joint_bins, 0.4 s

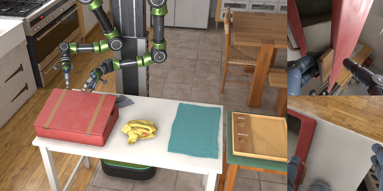R joints 70 -32 124 49 -93 85, 242 -361 137, 17 0 -99, -89 -42 -16, 126, tips 0 -75 146, 12 74 147, -12 74 147. L joints -75 -9 92 -95 -55 -66, 362 -182 175, 67 -43 -61, 67 -1 74, 28, tips 0 23 145, 12 -22 147, -12 -23 146. Torso joints 748. Base. Camera 1875 528 1232, -81 -18 -56, -21 98 -1

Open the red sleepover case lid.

128 128 128 128 128 128 255 128 128 128 128 128 128 128 128 128 135 127 145 143 135 107 53 128 128 128 128 128 128 128 129 128 128 128 128 128
